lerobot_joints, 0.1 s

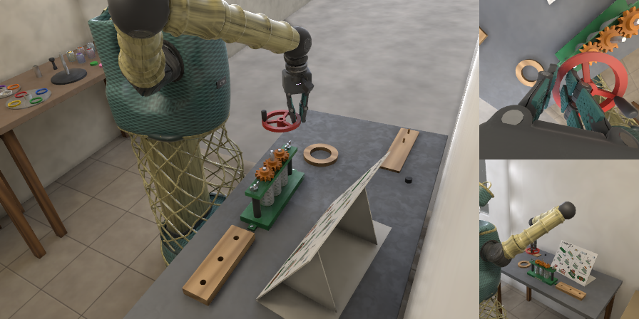R joints 134 35 53 129 -66 -63 -48, 540 -77 257, 1 0 -100, -82 -57 -1, 17. Torso joints 646. Base. Camera 982 -1028 862, -47 65 -59, 85 52 -10
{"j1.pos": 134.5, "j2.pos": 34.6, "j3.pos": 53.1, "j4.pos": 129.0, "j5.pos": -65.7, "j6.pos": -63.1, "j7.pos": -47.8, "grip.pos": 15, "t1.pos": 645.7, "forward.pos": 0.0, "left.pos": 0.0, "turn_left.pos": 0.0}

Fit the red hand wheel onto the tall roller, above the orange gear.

{"j1.pos": 134.0, "j2.pos": 36.8, "j3.pos": 54.2, "j4.pos": 129.7, "j5.pos": -65.9, "j6.pos": -64.9, "j7.pos": -57.1, "grip.pos": 0, "t1.pos": 645.8, "forward.pos": 0.0, "left.pos": 0.0, "turn_left.pos": 0.0}
